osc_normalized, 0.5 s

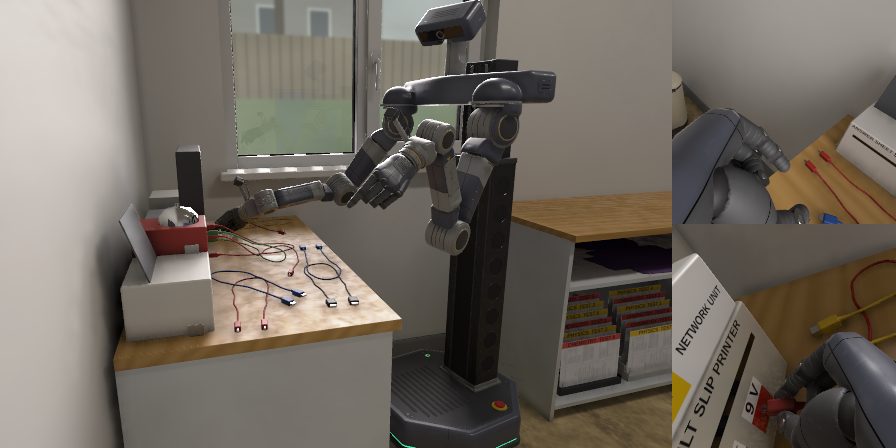R 672 -444 796, 84 -21 -50, -30 -95 -11, 0, tips 7 43 121, 15 62 127, 6 45 63, -10 42 56, -22 41 51. L 524 266 997, 57 -46 -68, -64 -77 -1, 19, tips 15 -23 124, 15 -71 125, 6 -43 74, -10 -40 66, -22 -39 59. Base. Camera 1008 1091 1175, -46 -86 -23, -88 47 0

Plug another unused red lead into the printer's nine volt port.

[0.016, 0.022, 0.013, -0.019, -0.018, -0.052, 1.00, 0.000, 0.000, 0.000, 0.000, 0.000, 0.000, 0.000, 0.000, 0.000, 0.000, 0.000, 0.000, 0.000, 0.000, 0.000, 0.001, -0.003, 0.000, 0.000, 0.000, 0.000, 0.60, 0.000, 0.000, 0.000, 0.000, 0.000, 0.000, 0.000, 0.000, 0.000, 0.000, 0.000, 0.000, 0.000, 0.000, 0.000, 0.000, 0.000, 0.000]
